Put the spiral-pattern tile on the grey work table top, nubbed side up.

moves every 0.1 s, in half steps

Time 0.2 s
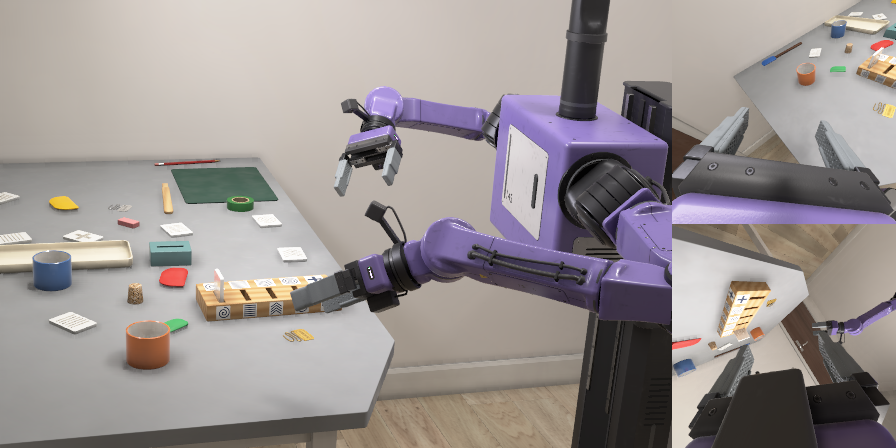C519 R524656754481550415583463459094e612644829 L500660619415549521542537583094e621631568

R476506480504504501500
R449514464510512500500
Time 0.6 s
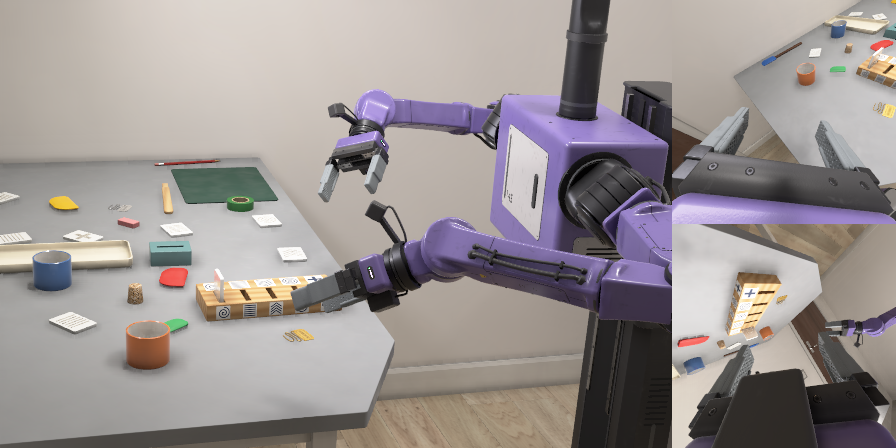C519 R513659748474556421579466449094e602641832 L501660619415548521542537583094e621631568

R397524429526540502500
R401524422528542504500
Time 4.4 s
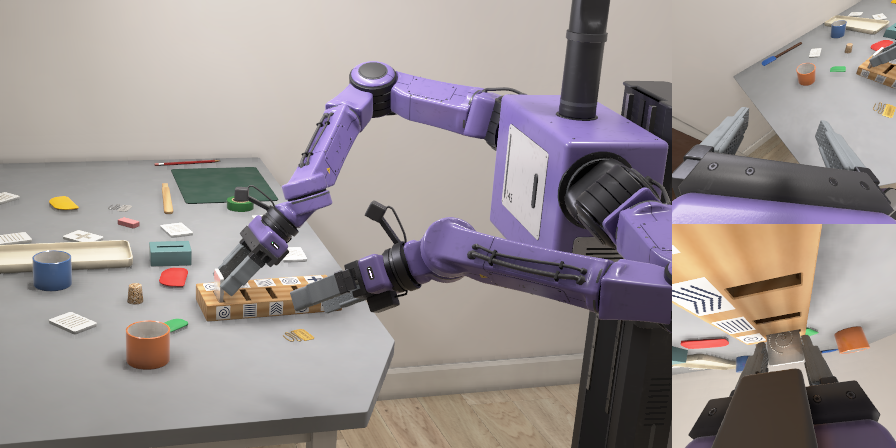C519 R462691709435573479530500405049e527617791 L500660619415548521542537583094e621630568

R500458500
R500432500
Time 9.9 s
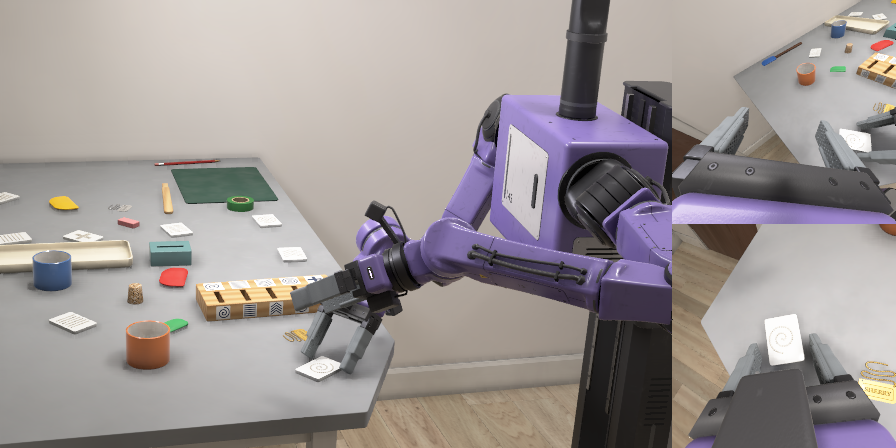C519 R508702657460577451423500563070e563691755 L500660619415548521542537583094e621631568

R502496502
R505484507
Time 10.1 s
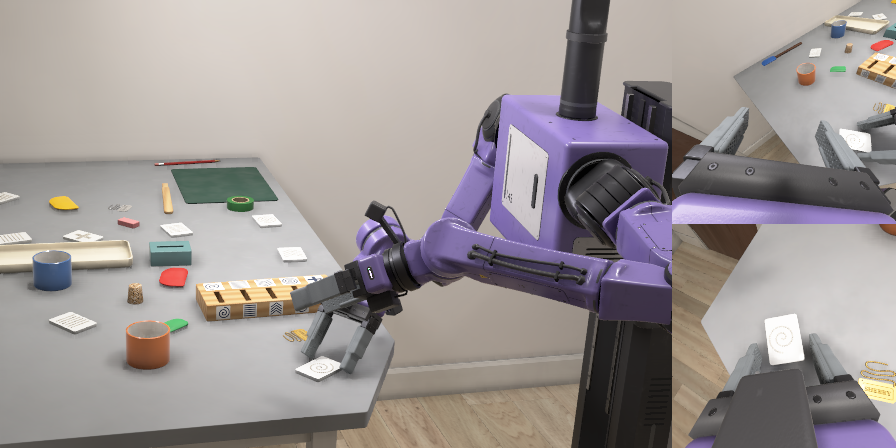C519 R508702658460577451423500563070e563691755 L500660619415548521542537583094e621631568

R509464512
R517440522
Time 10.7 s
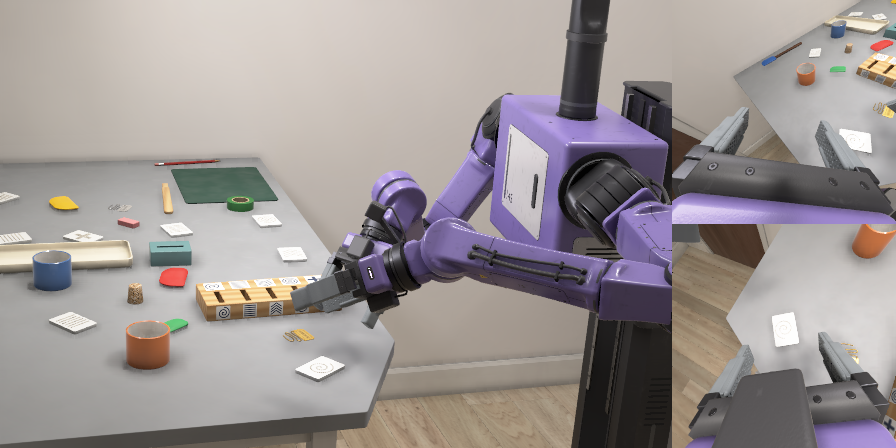C519 R514682665460577451423500563094e556687759 L500660619415548521542537583094e621631568

R522428528
R516446520
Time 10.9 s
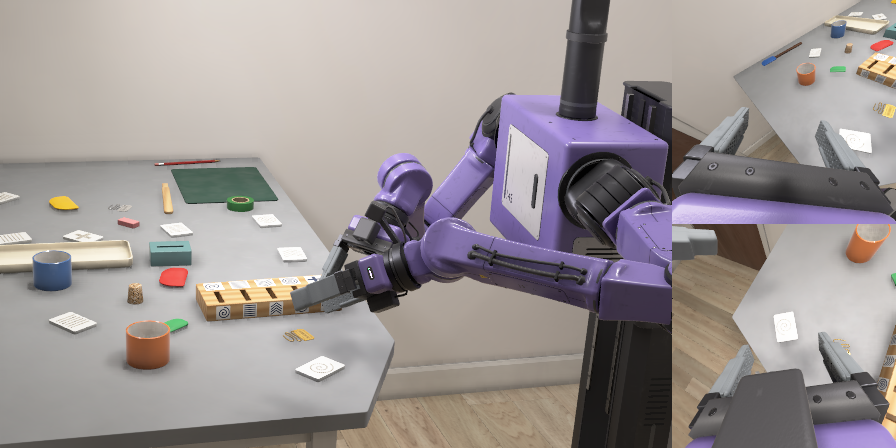C519 R516676667460577451423500563094e552685760 L500660619415548521542537583094e621631568

R511462513
R505480507
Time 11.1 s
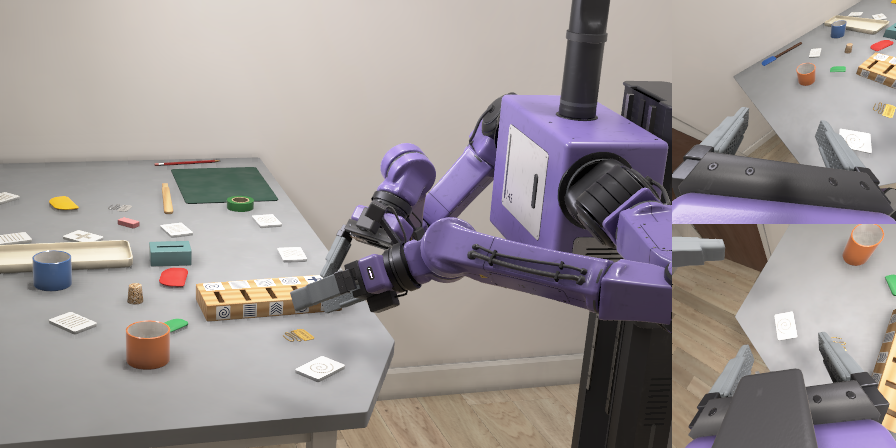C519 R517673668460577451423500563094e550683760 L500660619415548521542537583094e621631568

hold
hold
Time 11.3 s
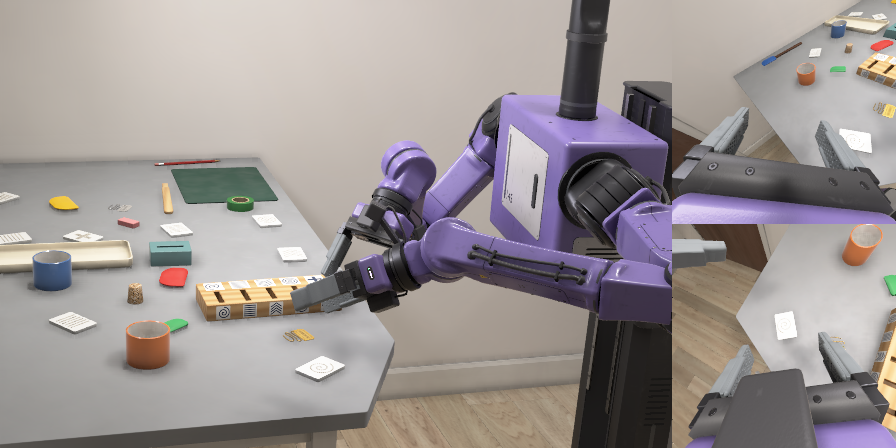C519 R517672669460577451423500563094e549683760 L500660619415548521542537583094e621631568

hold
hold
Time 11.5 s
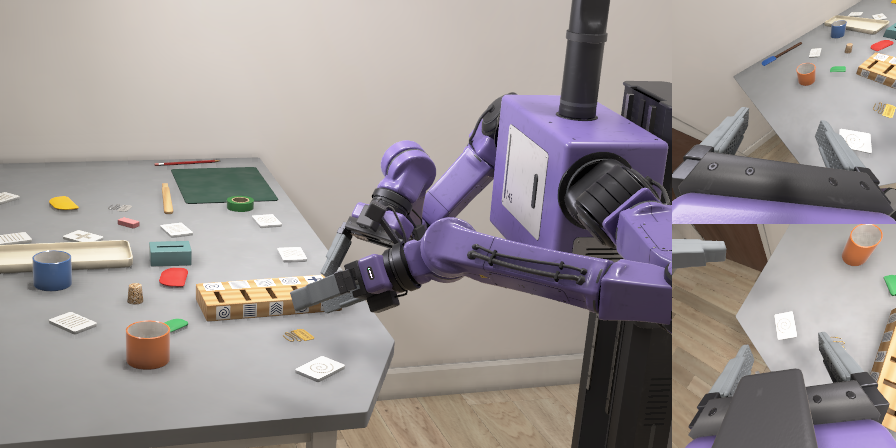C519 R517672669460577451423500563094e549682760 L500660619415548521542537583094e621631568

hold
hold
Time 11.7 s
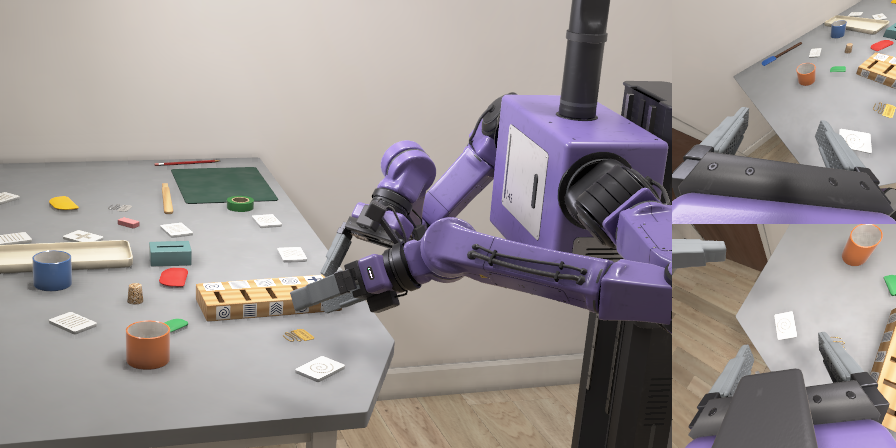C519 R517672669460577451423500563094e549682760 L500660619415548521542537583094e621631568

hold
hold
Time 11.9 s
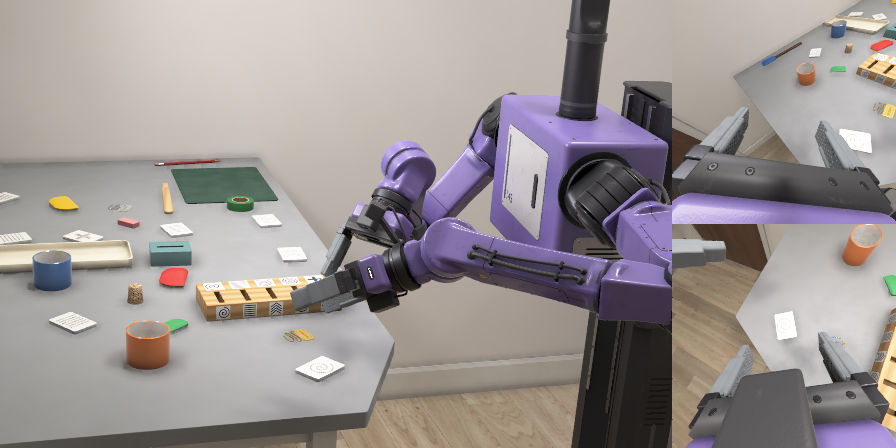C519 R517672669460577451423500563094e549682760 L500660619415548521542537583094e621631568

done
